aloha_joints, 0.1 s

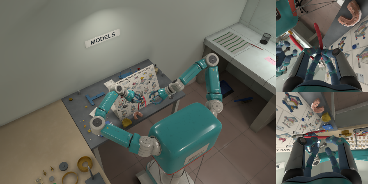R joints 121 56 -86 135 73 -37 15, 339 28 232, 33 69 -65, -47 71 52, 31, tips 0 -23 123, 22 0 123, 0 22 123, -22 0 123. L joints 84 58 -66 97 -43 70 129, 423 86 176, -31 -68 -66, 8 68 -73, 5, tips 0 8 121, 11 0 122, 0 -11 123, -9 0 122. Torso joints 371. Base. Camera -425 641 1474, 54 -35 -77, -53 -85 2
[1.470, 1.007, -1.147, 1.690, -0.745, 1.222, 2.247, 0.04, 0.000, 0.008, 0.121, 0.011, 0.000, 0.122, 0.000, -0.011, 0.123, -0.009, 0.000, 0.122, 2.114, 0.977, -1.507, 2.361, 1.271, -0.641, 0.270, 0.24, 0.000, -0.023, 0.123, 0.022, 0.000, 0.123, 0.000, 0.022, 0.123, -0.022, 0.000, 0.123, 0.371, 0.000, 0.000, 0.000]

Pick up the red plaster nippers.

[1.467, 0.995, -1.147, 1.684, -0.733, 1.208, 2.266, 0.00, 0.000, -0.008, 0.110, -0.013, 0.000, 0.104, 0.000, 0.015, 0.104, 0.015, 0.000, 0.104, 2.114, 0.977, -1.507, 2.361, 1.271, -0.642, 0.270, 0.25, 0.000, -0.023, 0.123, 0.022, 0.000, 0.123, 0.000, 0.022, 0.123, -0.023, 0.000, 0.124, 0.371, 0.000, 0.000, 0.000]
